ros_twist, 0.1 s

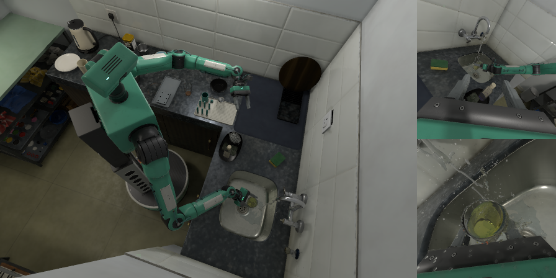R 485 -644 813, 62 -59 -52, -79 -48 -40, 59. L 645 -176 1174, -32 -88 -35, -93 22 30, 69. Base. Camera 79 -659 2223, 24 35 -91, 86 -51 4

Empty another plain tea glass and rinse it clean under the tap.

right_twist: {linear: {x: 0.010, y: 0.035, z: 0.087}, angular: {x: 0.70, y: -0.82, z: -0.53}}
right_gripper: {position: 0.049}
left_twist: {linear: {x: 0.000, y: 0.000, z: 0.000}, angular: {x: 0.00, y: 0.00, z: 0.00}}
left_gripper: {position: 0.069}
cmd_vel: {linear: {x: 0.000, y: 0.000}, angular: {z: 0.00}}
